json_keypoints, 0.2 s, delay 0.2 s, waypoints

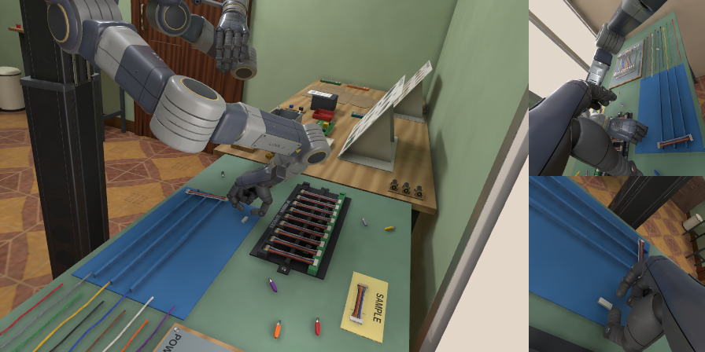R 410 -142 18, -2 1 -100, -96 28 2, 7, tips 18 31 106, 18 63 107, 6 43 75, -10 40 66, -21 39 60. L 289 23 317, 4 -26 -97, -17 95 -26, 96, tips 15 12 123, 21 -106 124, 4 -106 125, -13 -107 122, -28 -104 102. Base. Camera 487 -895 490, -6 90 -44, 98 12 12
{"right": {"points": [412.3, -142.8, 138.3, 423.1, -145.6, 18.1, 397.4, -138.1, 18.6], "thumb": [17.7, 31.4, 106.1], "index": [18.2, 63.0, 107.3], "middle": [6.3, 43.3, 74.6], "ring": [-9.9, 40.0, 65.8], "little": [-21.3, 39.0, 59.6]}, "left": {"points": [284.3, 53.6, 433.2, 279.6, 78.2, 302.3, 298.8, -32.2, 332.2], "thumb": [15.1, 12.0, 123.1], "index": [21.1, -105.7, 124.2], "middle": [4.0, -106.2, 125.3], "ring": [-12.5, -106.9, 121.5], "little": [-28.1, -104.4, 102.2]}, "base": [0.0, 0.0, 0.000]}

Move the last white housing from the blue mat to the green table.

{"right": {"points": [410.0, -150.7, 126.8, 420.8, -153.5, 6.5, 395.1, -146.0, 7.0], "thumb": [17.7, 31.2, 106.2], "index": [18.1, 63.1, 107.4], "middle": [6.3, 43.3, 74.7], "ring": [-10.0, 40.0, 65.8], "little": [-21.5, 39.1, 59.7]}, "left": {"points": [284.5, 53.7, 433.3, 280.1, 78.4, 302.4, 298.1, -32.2, 332.3]}, "base": [-0.3, 0.0, 0.000]}
